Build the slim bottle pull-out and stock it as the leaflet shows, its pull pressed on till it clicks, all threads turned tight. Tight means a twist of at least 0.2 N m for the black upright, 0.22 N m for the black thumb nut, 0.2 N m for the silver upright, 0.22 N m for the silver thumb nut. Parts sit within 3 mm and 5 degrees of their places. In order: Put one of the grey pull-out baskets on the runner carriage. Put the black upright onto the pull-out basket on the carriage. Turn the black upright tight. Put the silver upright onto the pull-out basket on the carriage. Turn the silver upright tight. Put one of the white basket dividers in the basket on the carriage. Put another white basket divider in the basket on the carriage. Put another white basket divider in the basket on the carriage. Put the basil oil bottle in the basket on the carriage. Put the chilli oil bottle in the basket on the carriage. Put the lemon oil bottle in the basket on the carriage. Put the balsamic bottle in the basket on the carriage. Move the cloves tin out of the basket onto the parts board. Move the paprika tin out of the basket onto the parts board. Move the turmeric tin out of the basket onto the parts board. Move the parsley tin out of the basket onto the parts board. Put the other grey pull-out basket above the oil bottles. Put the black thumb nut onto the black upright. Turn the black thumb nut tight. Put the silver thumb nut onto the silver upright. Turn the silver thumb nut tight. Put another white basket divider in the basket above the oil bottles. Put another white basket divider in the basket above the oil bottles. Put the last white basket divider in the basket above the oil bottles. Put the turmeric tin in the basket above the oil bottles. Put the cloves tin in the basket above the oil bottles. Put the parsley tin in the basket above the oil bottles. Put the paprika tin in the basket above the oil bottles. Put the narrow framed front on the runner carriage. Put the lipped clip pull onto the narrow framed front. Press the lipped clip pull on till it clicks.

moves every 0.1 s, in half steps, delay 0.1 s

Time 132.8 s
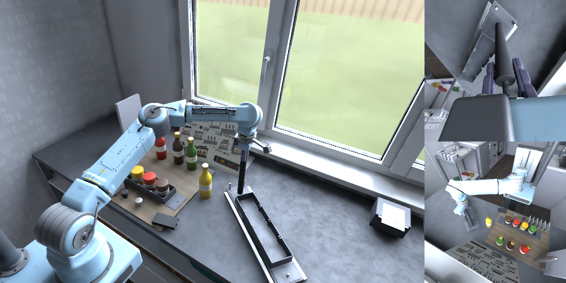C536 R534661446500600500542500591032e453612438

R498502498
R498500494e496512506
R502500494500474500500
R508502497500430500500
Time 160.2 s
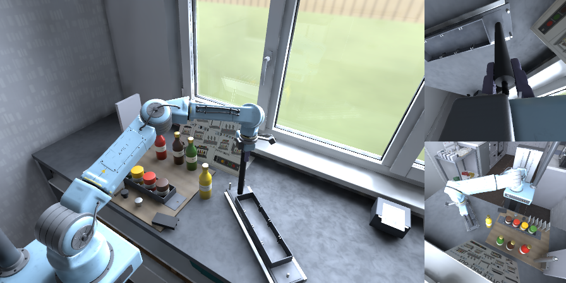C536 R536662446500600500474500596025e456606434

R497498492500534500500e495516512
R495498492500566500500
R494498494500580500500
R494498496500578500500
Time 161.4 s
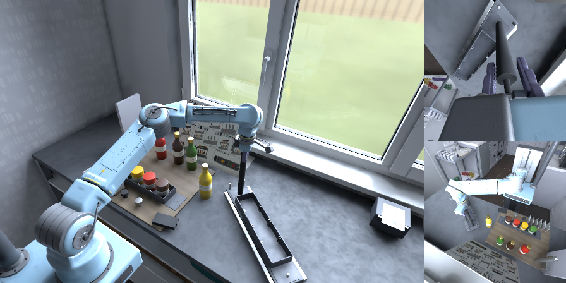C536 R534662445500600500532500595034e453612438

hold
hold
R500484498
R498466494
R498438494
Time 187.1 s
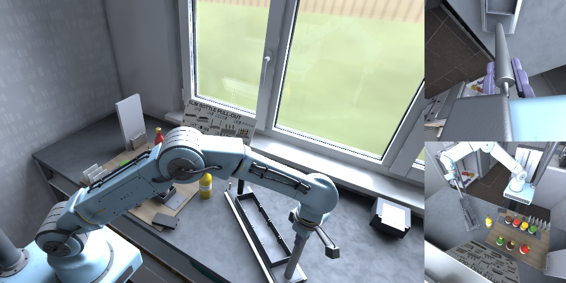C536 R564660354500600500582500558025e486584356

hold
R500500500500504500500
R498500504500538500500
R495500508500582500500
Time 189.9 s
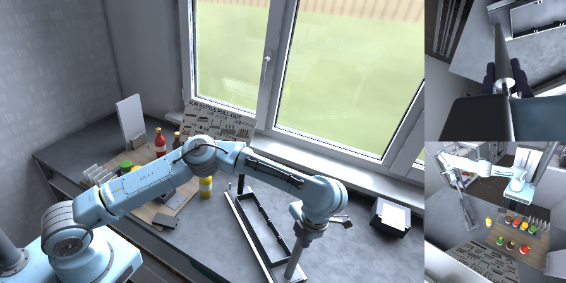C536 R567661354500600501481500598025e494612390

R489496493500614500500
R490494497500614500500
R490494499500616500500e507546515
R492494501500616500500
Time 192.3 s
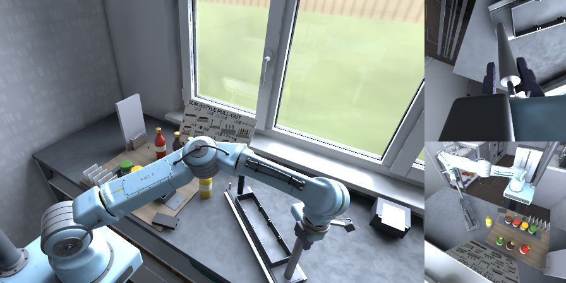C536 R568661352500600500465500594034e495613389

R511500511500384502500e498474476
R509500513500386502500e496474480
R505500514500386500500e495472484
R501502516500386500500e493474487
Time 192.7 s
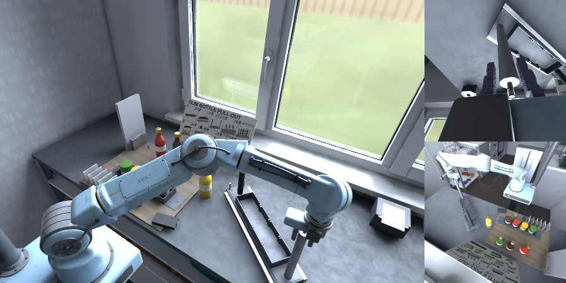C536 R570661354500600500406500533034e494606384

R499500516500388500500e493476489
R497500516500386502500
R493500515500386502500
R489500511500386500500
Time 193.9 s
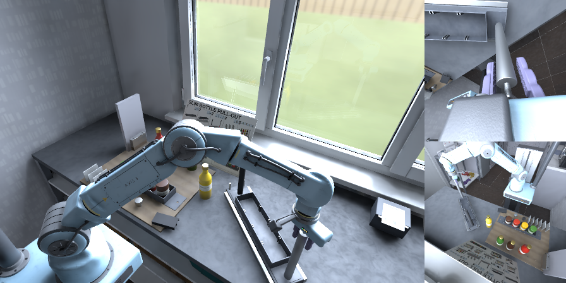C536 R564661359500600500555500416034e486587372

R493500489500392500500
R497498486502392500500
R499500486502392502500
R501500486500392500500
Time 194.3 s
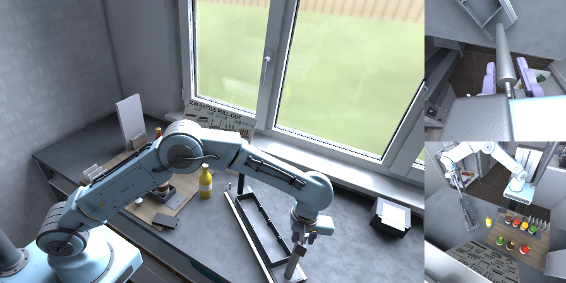C536 R563661356500600500600500496034e485583363

R505500488500394500500
R507500493500426500500
R506500498500470500500
R504500502
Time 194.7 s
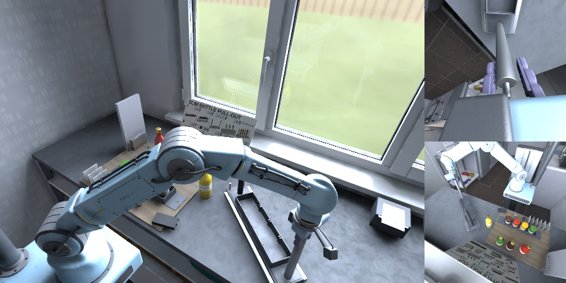C536 R564661353500600500583500556034e486583356

hold
hold
R500500500500500500466
hold
hold
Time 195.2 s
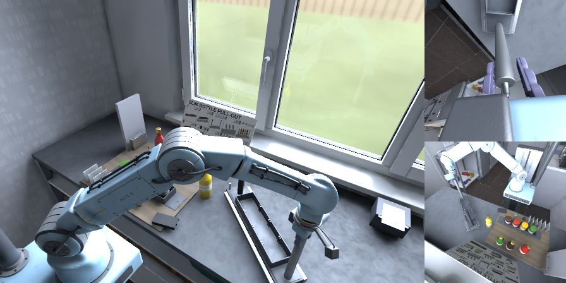C536 R564661354500600500582500557033e486584355

hold
hold
hold
R500500502500514500500
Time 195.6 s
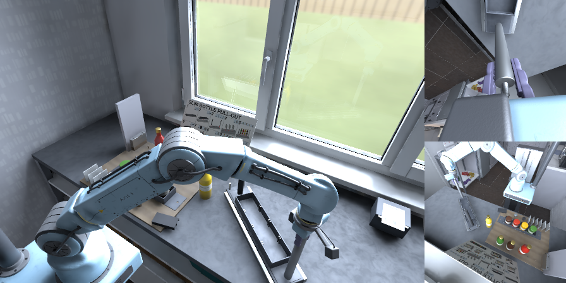C536 R564661354500600500582500557025e486584355

R498500506500554500500
R495500510500592500500
R497500512500608500500e499502542
R499500510500608500500e500506544
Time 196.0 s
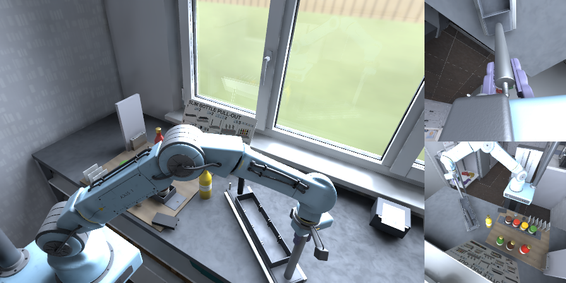C536 R563661355500600500598500522025e486583359

R501500510500608500500
R505500510500608500500
R507500509498612500500
R509500507498614500500
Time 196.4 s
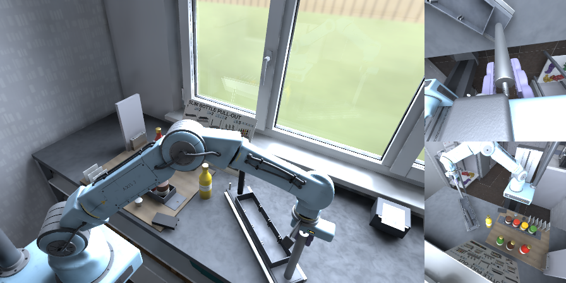C536 R564661358500600500583500444025e486585368

R510500503498614500500
R512500501498614500500
R512500497498612500500
R512500495498614500500
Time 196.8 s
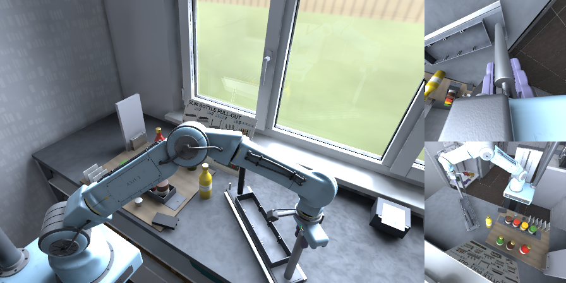C536 R566661359500600500521500402025e488590374

R513500491498614500500e514536527
R511500489498614500500e514536527
R509500487498614502500
R507498485498614502500
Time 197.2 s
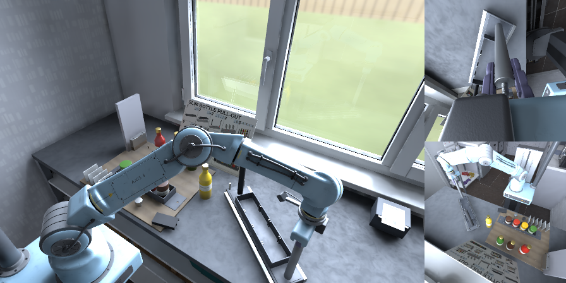C536 R568661359500600501431501427025e490597380

R505498482498612502500
R503498482498614502500
R499498482498614502500
R497498482498614502500
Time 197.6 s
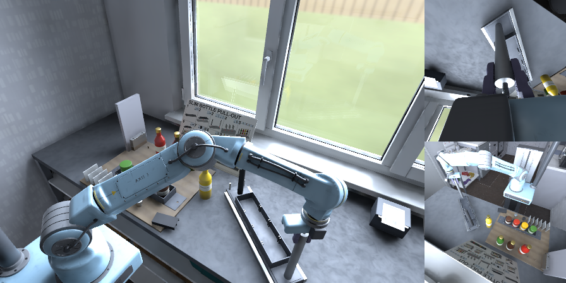C536 R569661356500600501400500506025e493603384

R495498482500614502500e507534517
R493498483500614502500
R491496485500614502500
R489496487500614500500
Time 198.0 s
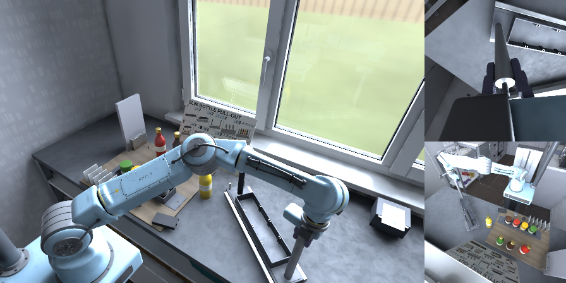C536 R568661354500600500440500580025e494609388

R489496489500614500500
R489496493500616500500e507540519
R488496495500616500500e507542519
R490494497500614500500e505540514
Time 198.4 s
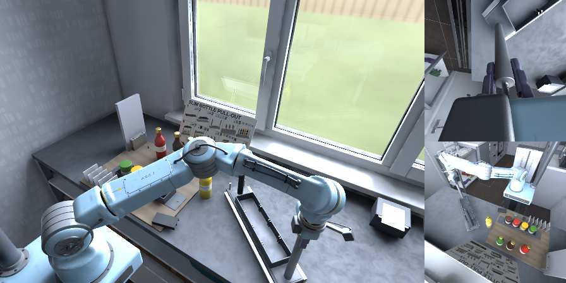C536 R566662354500600500522500598025e495617393

R492494499500614500500e505542512
R494494502500612500500
R496494500500574500500
R500494494500528498500
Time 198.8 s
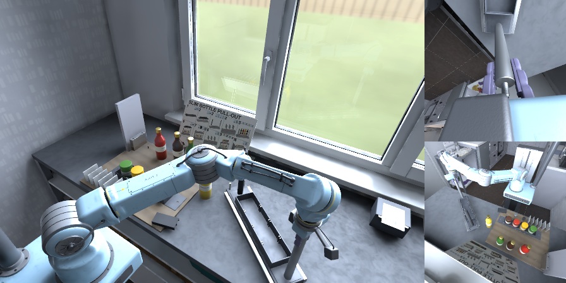C536 R564662355500600500587500549025e496626397

R501494492
hold
R501494492500502500510
R501494492500502500509
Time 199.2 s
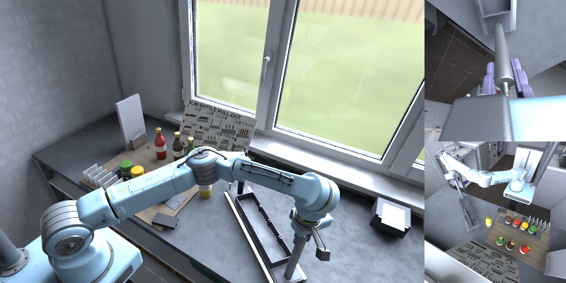C536 R563662355500600500593500538025e496628397

R500494494500500498500
R500500498
hold
R498502498
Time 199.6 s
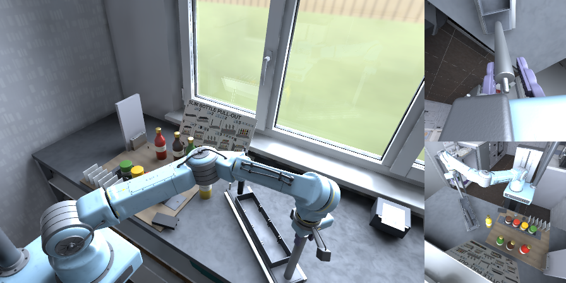C536 R564661355501600500593499537034e496627397

R496502496500494500500
R498500494500456502500
R505500490500414502500
R509500489500392500500
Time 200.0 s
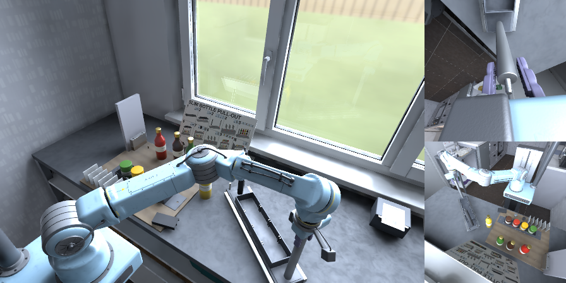C536 R563661354500600500582500557034e496625397

R513500491500386500500e500464478
R514500495500388500500
R516502499500386500500
R514500501500388500500
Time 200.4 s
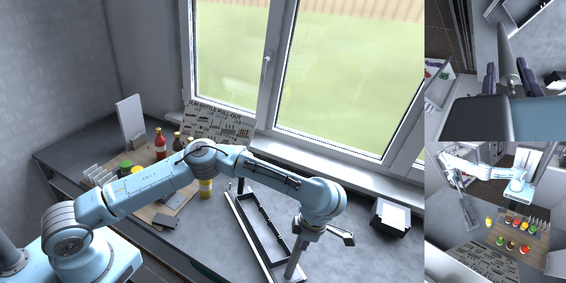C536 R566661352500600500521500598034e495617392

R514500505500388502500
R513500507500388502500
R511500511500388500500e500476480
R509500513500388500500e497480484
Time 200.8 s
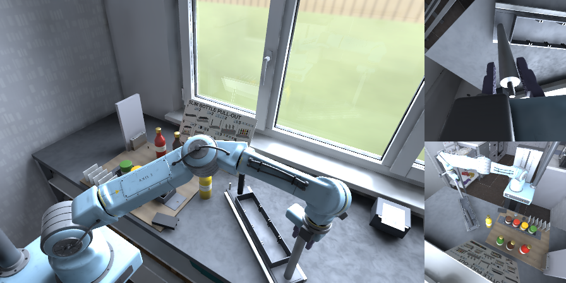C536 R569661353500600500431500572034e495609386

R507500515500390500500e495478486
R503500514502388502500e493478485
R499500516500386502500
R497500516500388500500
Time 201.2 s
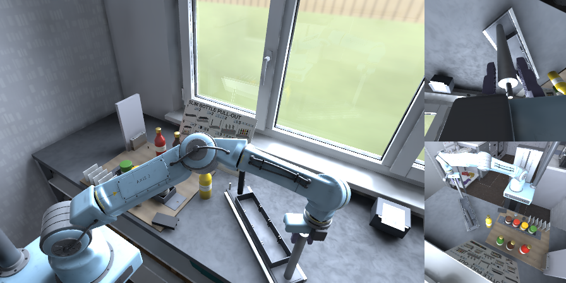C536 R570661356499600500400499495034e494604383

R493500515500388500500
R489500511500388500500
R487500509500386502500
R487500507500388502500
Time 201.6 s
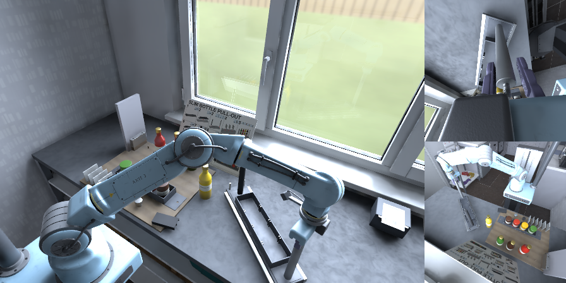C536 R569661359500600500438500421034e491597380

R485500507500388500500
R484500503500388500500e485470481
R484498499502388500500e488474479
R486500495500386500500
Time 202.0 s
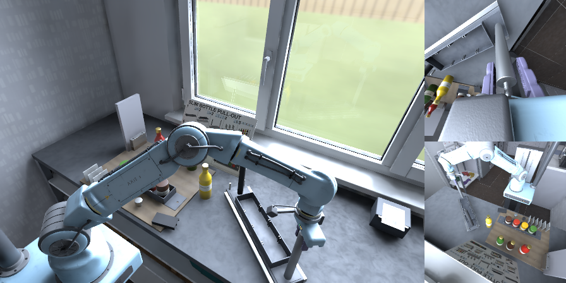C536 R565661360500600500519500402034e488590375

R487500491500388500500
R489500489500388500500
R493500487500386500500
R495498488500390500500
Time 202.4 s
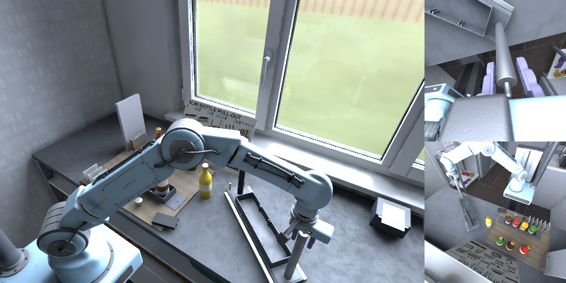C536 R563661357501600500587499450034e486585368

R497500486500390502500
R501500486502392502500
R505500488502396500500
R507500493500428500500
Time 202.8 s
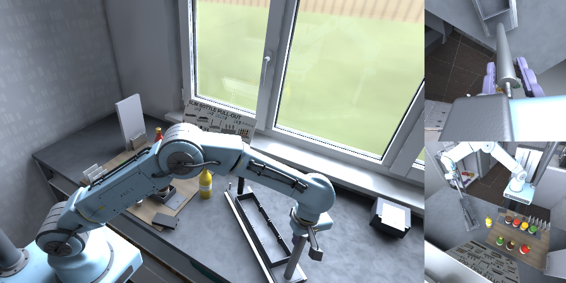C536 R563661354500600500595500531034e485583359

R506500498500470500500
hold
R502500500
hold
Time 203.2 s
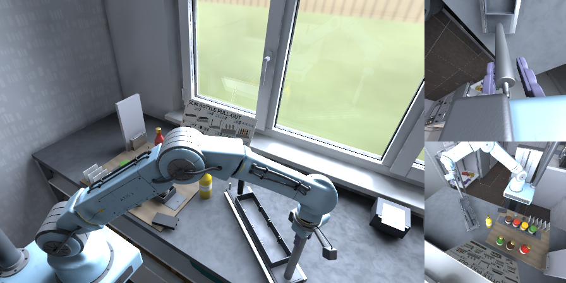C536 R564661354500600500585500552034e486584356

hold
R500500500500500500466
hold
hold
hold
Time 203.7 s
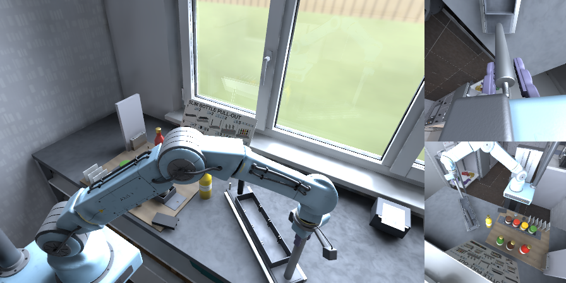C536 R564661354500600500585500552026e486584356

hold
hold
R500500502500514500500
R498500506500554500500
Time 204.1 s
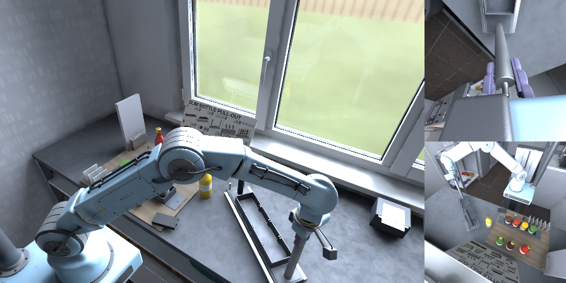C536 R564661354500600500585500552025e486584356

R497500510500592500500e497500536
R497500510500606500500e499502542
R501500510498608500500
R503500510498610500500
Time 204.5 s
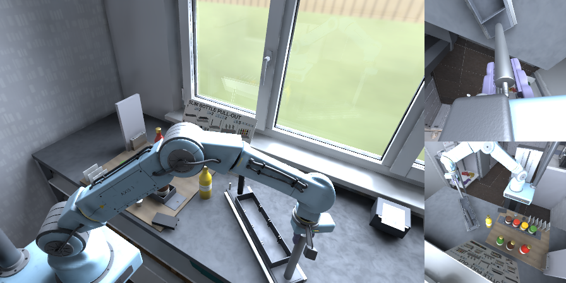C536 R563661356500600501600500496025e486584362

R505500508498610500500
R507500507498612500500
R510500505498614500500
R512500503498614500500
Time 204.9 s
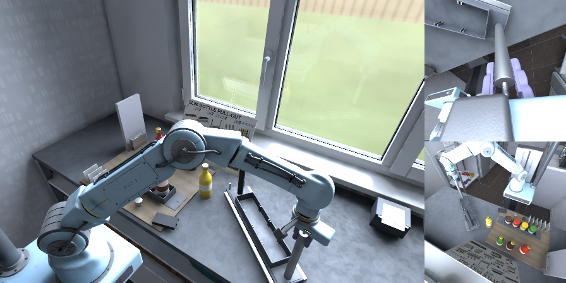C536 R564661358500600501564500423025e486586370

R512500501498614502500
R512500497498612502500
R513500493498612502500e514534529
R513500491498614502500e516538527
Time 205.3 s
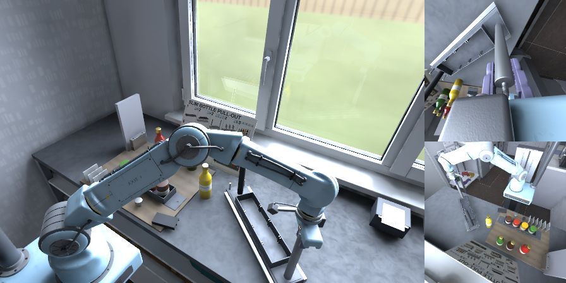C536 R567661359501600500483501401025e489592376

R511500489498612502500e515536519
R509500487498612502500e515534515
R507498485498612502500e513534513
R505498482500614502500e513532511
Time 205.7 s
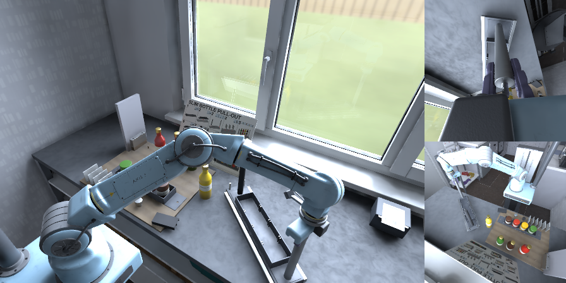C536 R569661358500600500414501448025e491599381

R501498482500612502500e511530511
R499498482500612502500e511530511
R497498482500614502500
R495498484500612500500
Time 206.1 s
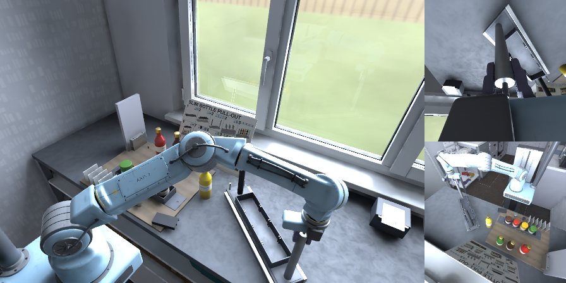C536 R569662356500600500405500532025e493605385

R493496483500614500500
R491496485500614500500
R489496487500614500500
R489496491500612500500e505536518
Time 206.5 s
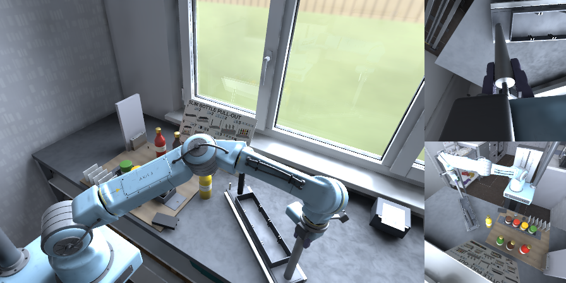C536 R568662354500600500462500592025e494611389

R489496493500614500500e507542519
R488496495500616500500
R490494497500618500500
R490496501500618500500
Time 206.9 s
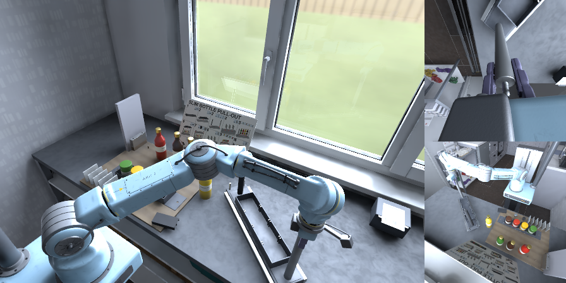C536 R565662354500600500543500590026e495619394

R490496503500610498500
R494496504500568498500
hold
R500496498502508500500
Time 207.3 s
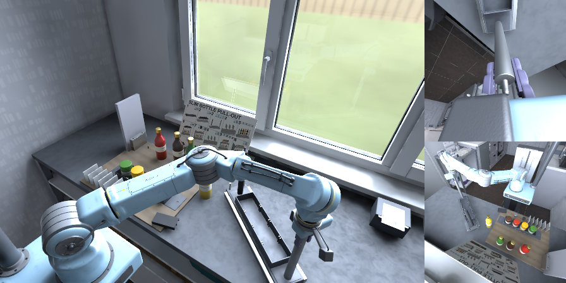C536 R564662354500600499592500540025e496626397

hold
hold
R498498500500504500510
R498498500500504500509
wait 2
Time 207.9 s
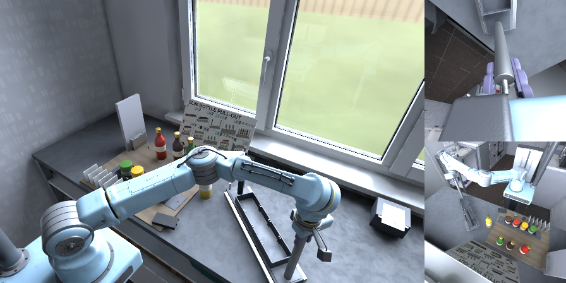C536 R564662355500600500592500539025e496627397

hold
hold
R500500500
hold
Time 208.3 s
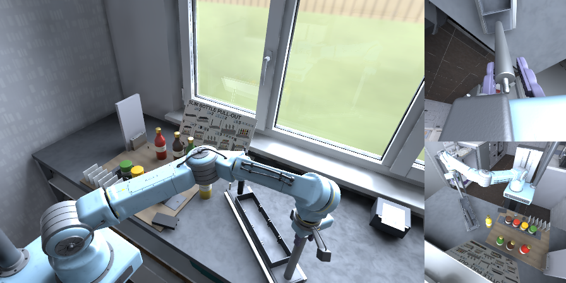C536 R563661354500600500593500537034e496626397

hold
R498482500
R494458500
R494426500e495454486
R492410503500496500500
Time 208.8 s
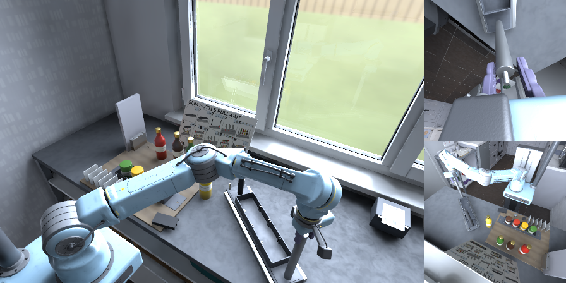C536 R563657354500600500593500537034e495623396

R460426523500484500500
R424462546500472500500
R403502562500462502500
R395530564500460502500
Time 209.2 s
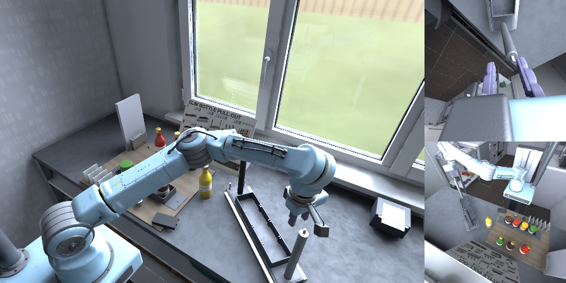C536 R554642359501600500588499547034e488611402

R390542565500458502500
R390542567500458502500
R390542565500458502500
R393540564500458500500e399502578
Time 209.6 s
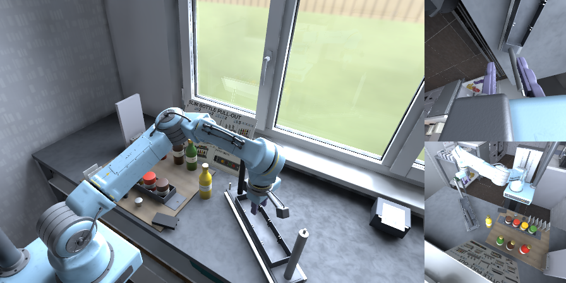C536 R531649373500600500569500572034e468607424

R393540564500460500500
R392540566500460502500
R390542565500458502500
R390542565500458500500
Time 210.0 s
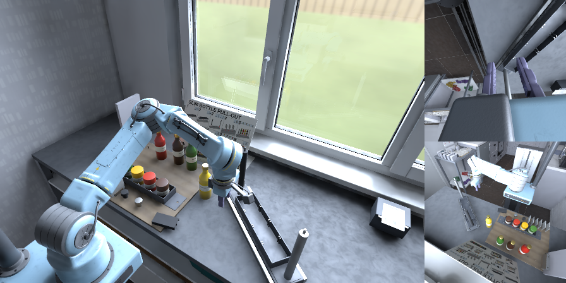C536 R508658387500600500544500590034e446608440

R393540564500460500500
R393538564500460502500
R393538562500460502500
R393540562500458500500
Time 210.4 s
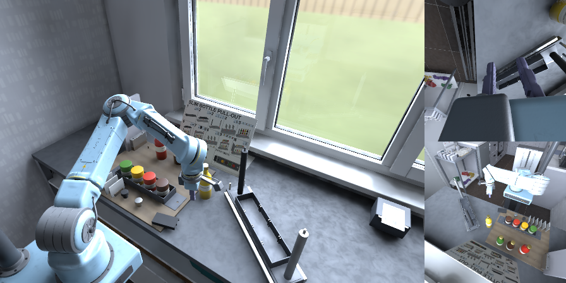C536 R484666401500600500514500599034e418609448

R395540562500458500500
R395540564500460502500
R397536562500462500500
R397536562500460500500
